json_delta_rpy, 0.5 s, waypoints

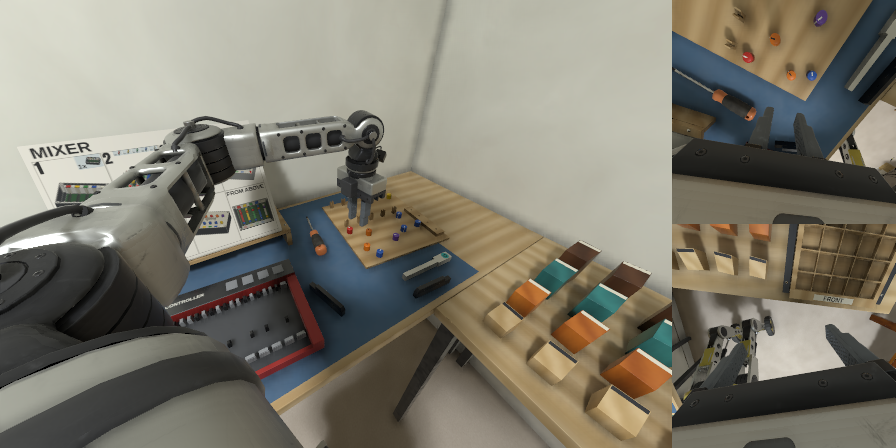R 293 -407 247, 0 0 -100, 0 -100 0, 110. L 491 307 137, 0 0 -100, -18 -98 0, 30. Base. Head 40 37. Camera 106 56 463, 61 51 -60, 64 -77 0

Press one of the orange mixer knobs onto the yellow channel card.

{"right": {"position": {"x": 0.2, "y": 0.0, "z": -0.1}}, "left": {"position": {"x": 46.8, "y": 10.1, "z": 0.0}, "rotation": {"roll": -0.1, "pitch": 0.2, "yaw": 45.5}}, "base": {"forward": 0.1, "left": 0.0, "turn_left": 0.0}}
